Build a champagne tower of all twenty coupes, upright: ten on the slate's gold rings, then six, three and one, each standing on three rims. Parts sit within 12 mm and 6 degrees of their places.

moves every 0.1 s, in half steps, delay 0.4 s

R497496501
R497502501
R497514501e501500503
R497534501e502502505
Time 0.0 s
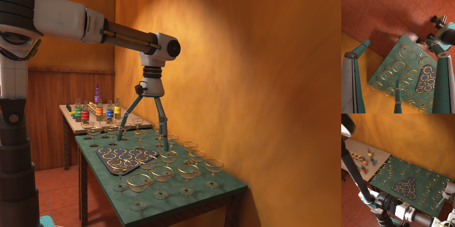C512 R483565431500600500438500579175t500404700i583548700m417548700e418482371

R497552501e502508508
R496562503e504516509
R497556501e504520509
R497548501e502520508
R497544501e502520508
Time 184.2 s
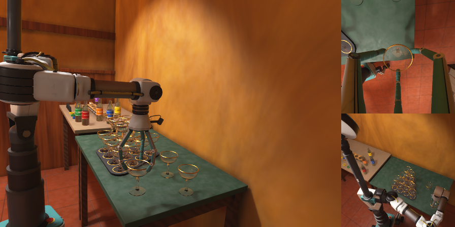C512 R472594452500600500493500400079t500454699i540523699m460523699e405520393

R454404612e585492550
R453404613
R452408615
R453408616
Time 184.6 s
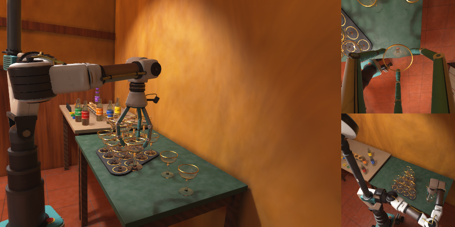C512 R466576467501600500493500400079t500454699i540523699m460523699e415518398

R453410616
R452410615
R451412612
R454420602502498501500m515490498
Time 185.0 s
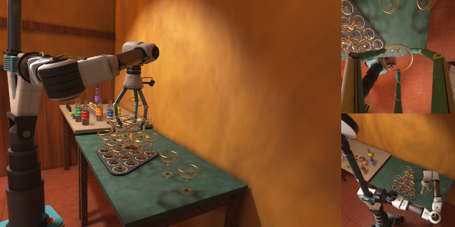C512 R459562485501600500493500400079t500454699i540523699m460523699e431516409

R460428588
R465436579
R464432584e538440581
R459424596500500500500e534420589
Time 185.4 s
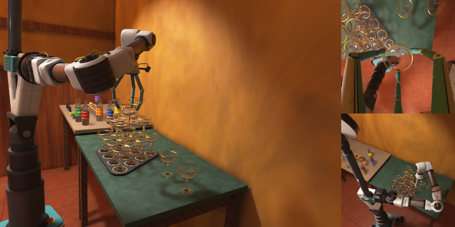C512 R452548504500600499493500400079t500454699i540523699m460523699e447511426

R455414607
R451410612
R450414614e514408611
R450422614e497396597
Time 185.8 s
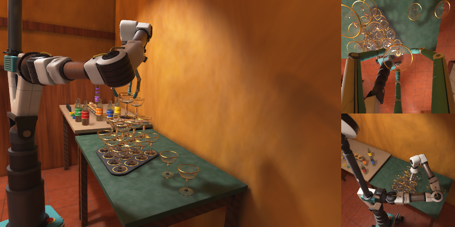C512 R447538517500600500494500400079t500453699i540523699m460523699e455503441

R452436608e485396583
R457452599e484418574
R463478585e490448564
R470504573
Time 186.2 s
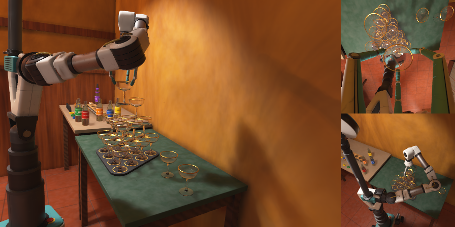C512 R440525535500600500493500400079t500453699i540523699m460523699e458488460

R475532557
R481556543
R484584533
R486606527
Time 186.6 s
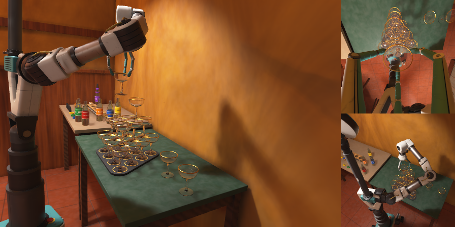C512 R434518551500600499493499400079t500453699i540523699m460523699e456476473

R487612520e516540502
R489602514
R492578507
R493554502
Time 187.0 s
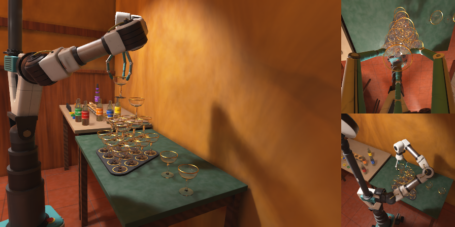C512 R431528558500600500493500400079t500453699i540523699m460523699e458479477

R496532502
R497514500
hold
hold
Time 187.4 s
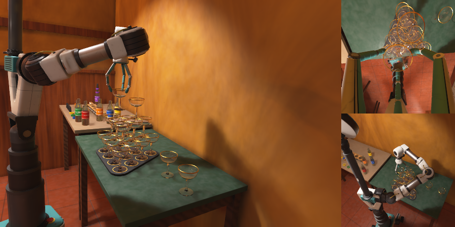C512 R430543560500600500493500400079t500453699i540523699m460523699e460484478

hold
hold
hold
R494498498
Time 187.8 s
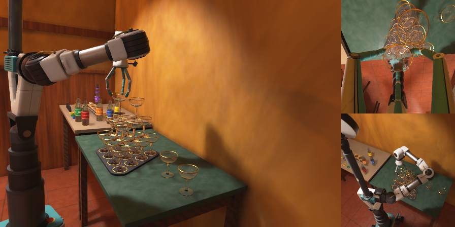C512 R430547560500600500493500400079t500453699i540523699m460523699e460485478

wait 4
R496506499
R497514498
R497522498
R498524499
R497522500
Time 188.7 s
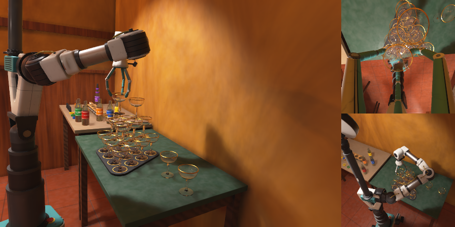C512 R430547560500600500493500400079t500453699i540523699m460523699e460485478

R497516500
hold
hold
hold
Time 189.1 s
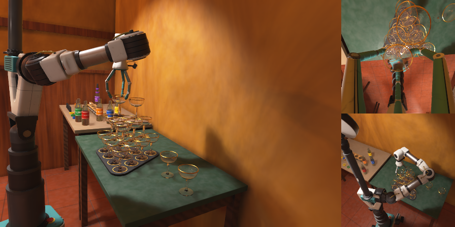C512 R430550560500600500493500400079t500453699i540523699m460523699e461487477

Rt500509499i489493498m511492498
Rt500503500i496498500m504497500
Rt500499500i501500500m499500500
R497496500t500499500i501501500m499501500
